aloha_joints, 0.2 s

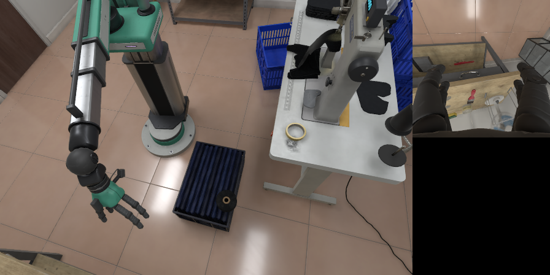R joints -17 120 174 4 -64 -66, 886 278 998, 40 19 -90, 8 97 24, 126, tips 18 -74 147, 18 74 147, -18 74 147, -18 -74 147. Torso joints 889. Camera 995 647 1745, -48 -15 -86, -10 99 -12
[-0.303, 0.120, 0.174, 0.071, -1.122, -1.151, 1.00, 0.018, -0.074, 0.147, 0.018, 0.074, 0.147, -0.018, 0.074, 0.147, -0.018, -0.074, 0.147, 0.889]

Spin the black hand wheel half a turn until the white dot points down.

[-0.348, 0.097, 0.150, 0.170, -0.963, -1.029, 1.00, 0.018, -0.074, 0.147, 0.018, 0.074, 0.147, -0.018, 0.074, 0.147, -0.018, -0.074, 0.147, 0.889]
